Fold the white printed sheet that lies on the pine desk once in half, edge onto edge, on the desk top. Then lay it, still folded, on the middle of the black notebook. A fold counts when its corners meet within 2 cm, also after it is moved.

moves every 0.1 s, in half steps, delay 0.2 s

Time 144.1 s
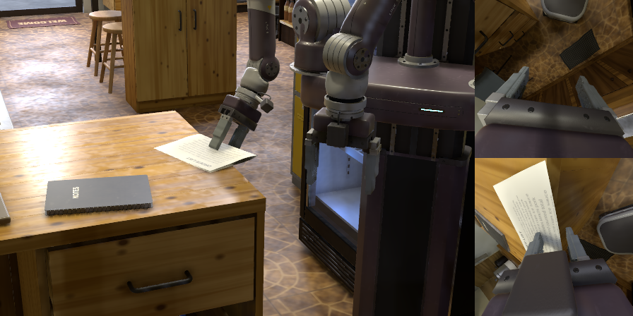C521 R490660680456581461560559554048e517545700 L545628556500600501592500460094e584519581

R498496498500500500489
R497494494500500500480
R497492494
R493494491500500498490
R493490493
R493490491500500498492
R495482493
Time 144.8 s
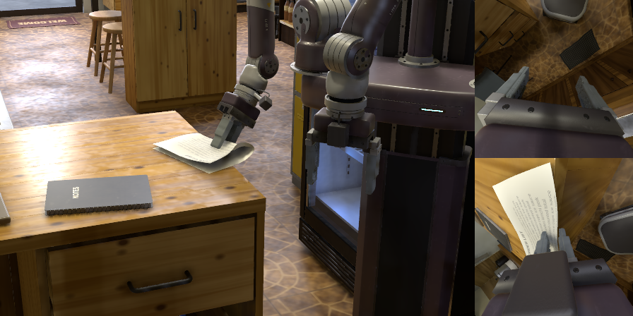C521 R489658678456581461560559554018e516542698 L545628556500600501592500460094e584520581

R497482494500500500496
R497478494
R495478493
R495480493
R496484496
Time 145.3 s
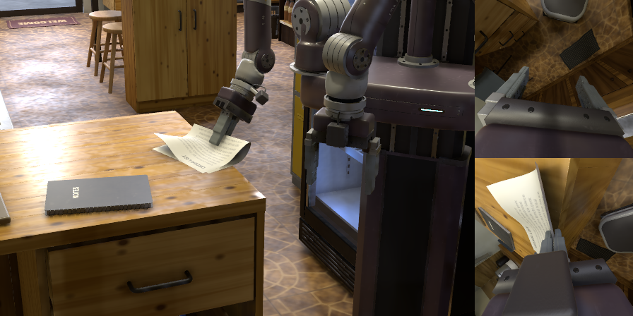C521 R487654677456581461561558554006e516538695 L545628556500600501592500460094e584519581

R498486496
R498488498
R500492498
hold
hold
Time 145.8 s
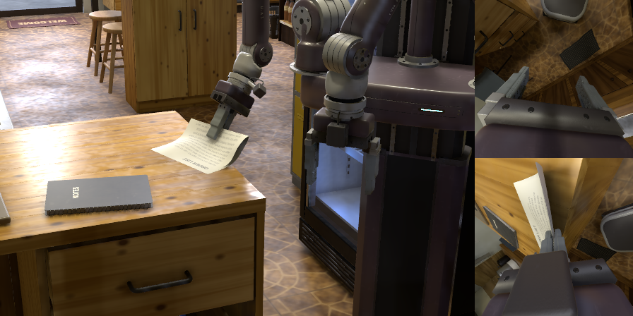C521 R485650676456581461561558554006e515534693 L545628556500600501592500460094e584519581

R502498500
R500492498
R495458491500494500500
R488422484500490500500 L500500502502498502493
R482408480500488500500 L481502512507486505500
R481408476500486500500 L461504524515474510486
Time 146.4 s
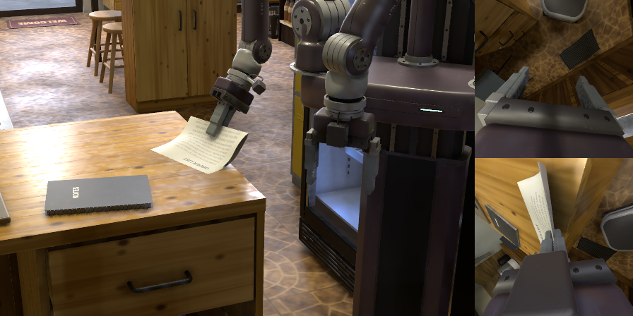C521 R484643675457581460559558556006e516526688 L545628556500600501592500460094e584519581

R474416465498482500500 L452506531519470512500
R466426450498478500500 L450506533519470512492
R458448431500476502500 L448504532519470512500
R453472416500474502500 L450504533519468512493
R452488410500474500500 L450504533519468514500
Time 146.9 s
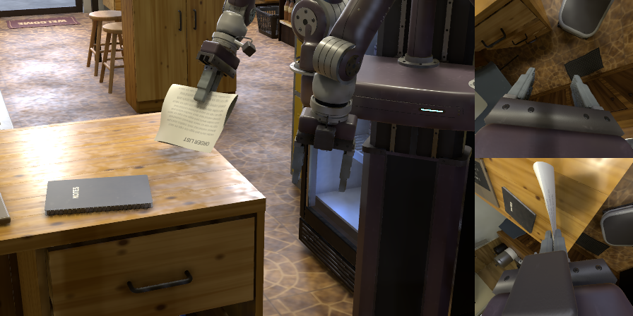C521 R477621664464582455550558565006e517510672 L533630563490599514598512484072e580524580

R452498410498474500500 L450504533519470514493
R450502408498474502500 L448502530521468512500
R452502410500474502500 L448502530521468512493
R452500408500474502500 L448504530519468514500
R452500408500474502500 L450502531519468514492
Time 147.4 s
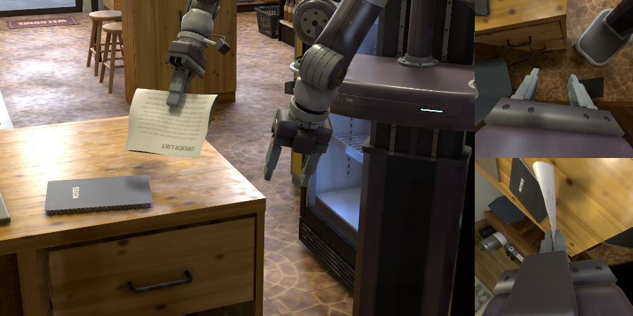C521 R463620640477582448533557575006e506512660 L519631572474593526596522517051e576528581

R450502408500474502500 L450502531519468514500
R450502410498474500500 L450502531519470512493
R450502410498474500500 L448502530519470512500
R450502410500476502500 L448502530519468514493
R450502408500474502500 L450502531519468514500
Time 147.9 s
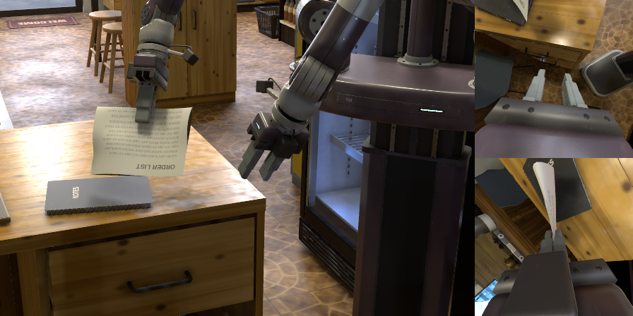C521 R449621615491583444514556581006e493518647 L504632580455584531583527548036e572533583

R452502410500474502500 L450500529519468512493
R451508420498476502500 L450500529519468512500
R453514440498476502500 L450502529519468514493
R466524496 L450502529519468514500
R482532550500496502500 L450500531519468512494
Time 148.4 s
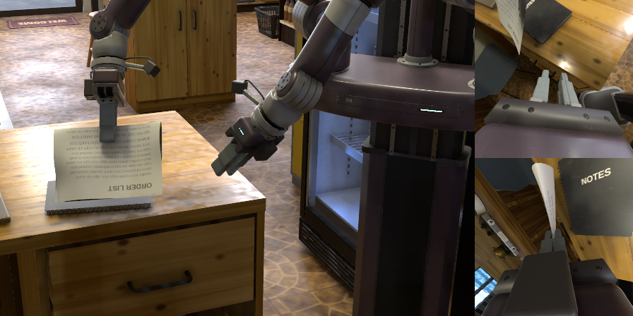C521 R435623592505583444495556583006e481531635 L490633588438573528562524575015e568539588

R494538572 L450500531519470512500
R496542568 L448500528517468514492
R495546558 L443506524517468512500
R496544550500500500500 L437508519517470512500
R497542544 L434512515515474512500
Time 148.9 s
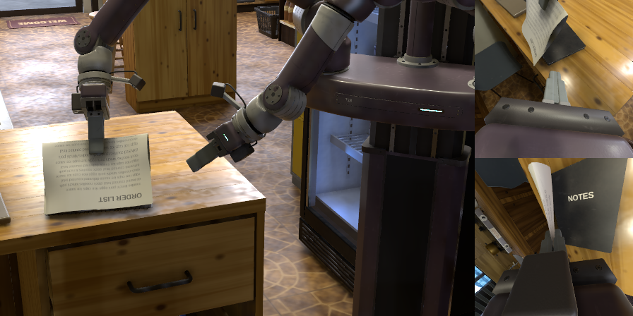C521 R430634605506583444491556582006e476540643 L475634595423561519534515593000e563548595

R498540538 L434514511513478510500
R500538534 L437516505511482507500
R501532528 L439516503507484507500
R502518516 L439516501507486507500
L441514501507486507500
